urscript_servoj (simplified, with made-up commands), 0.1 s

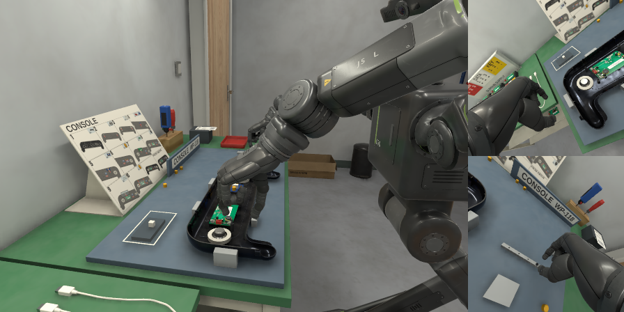R joints 86 86 -90 110 -113 49 -147, 459 -427 68, 3 0 -100, 100 0 3, 6, tips 15 32 125, 16 62 126, 6 44 74, -9 40 66, -21 39 59. L joints -9 130 5 128 79 -35 65, 419 308 167, 0 0 -100, -100 0 0, 25, tips 15 -19 125, 15 -74 126, 7 -44 74, -10 -40 66, -21 -39 60. Torso joints 273. Base. Camera 354 758 428, 16 -93 -32, -98 -17 1
right: servoj([1.4956, 1.5016, -1.5694, 1.9276, -1.9732, 0.8521, -2.5646])
right: rq_move(239)
right: set_thumb([0.015, 0.032, 0.125])
right: set_index([0.016, 0.062, 0.126])
right: set_middle([0.006, 0.044, 0.074])
right: set_ring([-0.009, 0.040, 0.066])
right: set_little([-0.021, 0.039, 0.059])
left: servoj([-0.1613, 2.2761, 0.0939, 2.2395, 1.3774, -0.6062, 1.1290])
left: rq_move(190)
left: set_thumb([0.015, -0.019, 0.125])
left: set_index([0.015, -0.074, 0.126])
left: set_middle([0.007, -0.044, 0.074])
left: set_ring([-0.010, -0.040, 0.066])
left: set_little([-0.021, -0.039, 0.060])
set_torso([0.273])
set_base([0.000, 0.000, 0.0000])

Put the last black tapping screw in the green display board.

right: servoj([1.4918, 1.5010, -1.5713, 1.9270, -1.9805, 0.8473, -2.5604])
right: set_ring([-0.010, 0.040, 0.066])
right: set_little([-0.022, 0.039, 0.059])
left: rq_move(189)
left: set_thumb([0.015, -0.020, 0.125])
left: set_index([0.015, -0.075, 0.126])
left: set_middle([0.007, -0.043, 0.074])
left: set_ring([-0.010, -0.040, 0.065])
set_base([0.000, 0.000, 0.0001])
